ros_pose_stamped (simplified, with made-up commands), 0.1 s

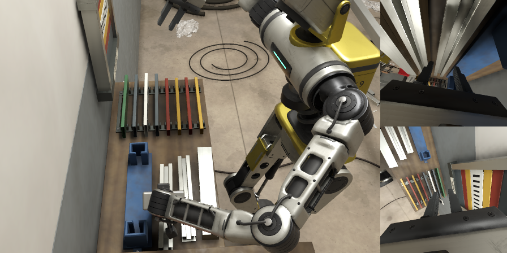R 353 -233 1185, 49 -10 -87, 85 -17 50, 24. L 442 70 792, -14 -60 -79, 97 -22 0, 49. Base. Camera 548 744 1790, -18 -67 -72, -97 26 0
right_pose: {position: {x: 0.3530, y: -0.2325, z: 1.1849}, orientation: {x: 0.749, y: 0.610, z: 0.164, w: 0.200}}
right_gripper: {position: 0.0240}
left_pose: {position: {x: 0.4424, y: 0.0698, z: 0.7923}, orientation: {x: 0.740, y: 0.590, z: -0.254, w: 0.202}}
left_gripper: {position: 0.0490}
base: {forward: 0.0000, left: 0.0000, turn_left: 0.000}

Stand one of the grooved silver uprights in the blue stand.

right_pose: {position: {x: 0.3530, y: -0.2329, z: 1.1848}, orientation: {x: 0.749, y: 0.610, z: 0.164, w: 0.200}}
left_pose: {position: {x: 0.4405, y: 0.0613, z: 0.7772}, orientation: {x: 0.740, y: 0.589, z: -0.254, w: 0.204}}
